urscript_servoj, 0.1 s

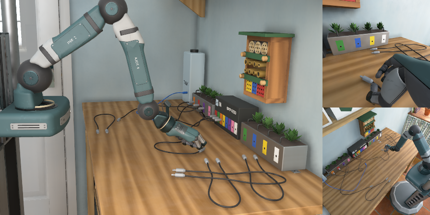R joints 1 44 123 -38 53, 617 29 23, 40 48 -78, 76 -65 0, 8, tips 18 30 106, 18 63 107, 6 43 74. Torso joints 649. Base. Camera 371 -1303 479, 8 97 -22, 100 -8 2
servoj([0.0120, 0.7601, 2.1458, -0.6609, 0.9248])
rq_move(233)
set_thumb([0.018, 0.030, 0.106])
set_index([0.018, 0.063, 0.107])
set_middle([0.006, 0.043, 0.074])
set_torso([0.649])
set_base([0.000, 0.000, 0.0000])

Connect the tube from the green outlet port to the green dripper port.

servoj([-0.0022, 0.8148, 2.0717, -0.6435, 0.9249])
rq_move(230)
set_thumb([0.018, 0.029, 0.106])
set_index([0.017, 0.064, 0.108])
